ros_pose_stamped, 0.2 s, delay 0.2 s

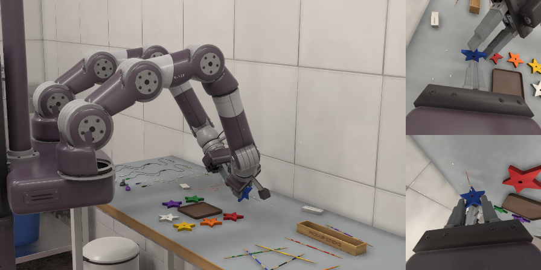R 551 -19 71, 35 70 -62, -79 -13 -59, 37. L 552 31 64, 15 -73 -67, -98 -21 0, 0. Base. Camera -220 -1451 569, 40 89 -21, 91 -41 0
right_pose: {position: {x: 0.5514, y: -0.0186, z: 0.0706}, orientation: {x: -0.751, y: 0.499, z: 0.052, w: 0.430}}
right_gripper: {position: 0.0369}
left_pose: {position: {x: 0.5517, y: 0.0313, z: 0.0641}, orientation: {x: 0.710, y: -0.575, z: 0.316, w: 0.258}}
left_gripper: {position: 0.0000}
base: {forward: 0.0000, left: 0.0000, turn_left: 0.000}

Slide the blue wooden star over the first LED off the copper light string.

right_pose: {position: {x: 0.5529, y: -0.0259, z: 0.0692}, orientation: {x: -0.751, y: 0.498, z: 0.052, w: 0.431}}
right_gripper: {position: 0.0316}
left_pose: {position: {x: 0.5517, y: 0.0310, z: 0.0641}, orientation: {x: 0.710, y: -0.575, z: 0.315, w: 0.258}}
left_gripper: {position: 0.0016}
